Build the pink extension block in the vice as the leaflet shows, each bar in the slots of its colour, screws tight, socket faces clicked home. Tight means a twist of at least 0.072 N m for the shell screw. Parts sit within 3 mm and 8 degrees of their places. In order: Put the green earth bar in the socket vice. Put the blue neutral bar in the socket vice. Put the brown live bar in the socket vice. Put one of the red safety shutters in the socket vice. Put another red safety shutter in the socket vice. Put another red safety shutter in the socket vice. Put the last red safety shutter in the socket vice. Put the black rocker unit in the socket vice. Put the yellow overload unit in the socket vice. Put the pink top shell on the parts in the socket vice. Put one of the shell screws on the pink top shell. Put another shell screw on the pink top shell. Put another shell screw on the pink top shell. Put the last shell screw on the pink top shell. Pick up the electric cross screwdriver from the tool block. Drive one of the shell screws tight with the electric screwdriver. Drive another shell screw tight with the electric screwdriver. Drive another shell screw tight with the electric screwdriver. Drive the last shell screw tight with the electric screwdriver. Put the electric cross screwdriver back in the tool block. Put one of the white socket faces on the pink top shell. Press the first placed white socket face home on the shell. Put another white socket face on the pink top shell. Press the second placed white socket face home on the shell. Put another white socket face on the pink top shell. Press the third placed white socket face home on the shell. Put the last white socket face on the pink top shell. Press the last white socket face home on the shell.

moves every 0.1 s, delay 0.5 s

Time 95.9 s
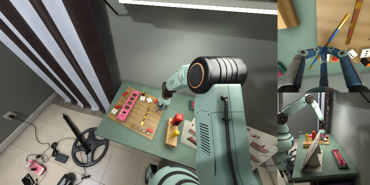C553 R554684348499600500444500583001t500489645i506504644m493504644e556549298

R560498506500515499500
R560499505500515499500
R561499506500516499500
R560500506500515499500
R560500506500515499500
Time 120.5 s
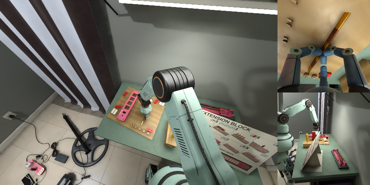C553 R520699337512599494590486459006t500486632i508505632m491505632e530561301

Rt500495499i504503500m495503500
hold
hold
hold
Ri501500500
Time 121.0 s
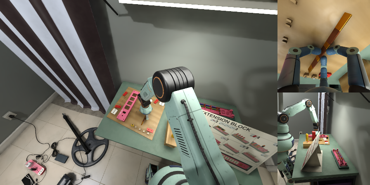C553 R520699337512599494590486459017t500484633i514508632m486508633e530561301

hold
hold
R502499499502500503500t500497500i503501500m498501500
R504498497504500507500
R504497496504499509500m498501500
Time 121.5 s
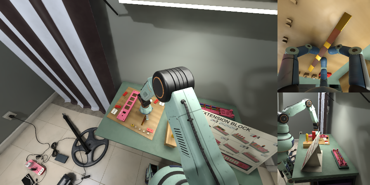C553 R520699337512599494590486459026t500479632i518511632m481511633e530561301

R503498497503499508500
R502499499
hold
hold
hold
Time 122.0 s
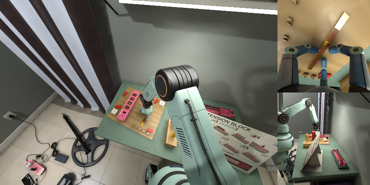C553 R521699336506600497591494459031t500476632i520511632m480512633e532559301

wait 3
R499502500
R499505501501501501500
R499506501
R500505500
R500503500
